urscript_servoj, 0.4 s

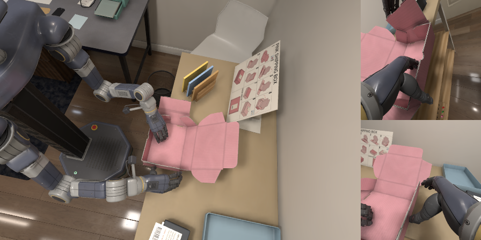R joints 34 32 -33 96 41 -68 19, 586 -150 896, 19 55 -81, 98 -6 19, 96, tips 16 -9 123, 21 106 124, 4 106 125, -13 107 122, -28 104 102. L joints -6 22 -6 98 22 -90 -32, 476 52 799, 0 3 -100, -64 77 2, 96, tips 15 12 123, 22 -106 124, 5 -103 126, -13 -107 122, -28 -104 102. Torso joints 507. Base. Camera 612 -302 1753, -2 42 -91, 98 19 7
servoj([0.5992, 0.5524, -0.5822, 1.6700, 0.7114, -1.1789, 0.3371]) # right
rq_move(0) # right
set_thumb([0.016, -0.009, 0.123]) # right
set_index([0.021, 0.106, 0.124]) # right
set_middle([0.004, 0.106, 0.125]) # right
set_ring([-0.013, 0.107, 0.122]) # right
set_little([-0.028, 0.104, 0.102]) # right
servoj([-0.1132, 0.3797, -0.1044, 1.7169, 0.3887, -1.5643, -0.5538]) # left
rq_move(0) # left
set_thumb([0.015, 0.012, 0.123]) # left
set_index([0.022, -0.106, 0.124]) # left
set_middle([0.005, -0.103, 0.126]) # left
set_ring([-0.013, -0.107, 0.122]) # left
set_little([-0.028, -0.104, 0.102]) # left
set_torso([0.507])
set_base([0.000, 0.000, 0.0000])

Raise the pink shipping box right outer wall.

servoj([0.5372, 0.7763, -0.5186, 1.1581, 1.0583, -1.2295, 0.0798]) # right
set_thumb([0.018, -0.007, 0.124]) # right
servoj([-0.0990, 0.4278, -0.1139, 1.6372, 0.4136, -1.6308, -0.6347]) # left
set_thumb([0.015, 0.011, 0.123]) # left
set_middle([0.005, -0.100, 0.128]) # left
set_base([0.000, 0.000, -0.0001])
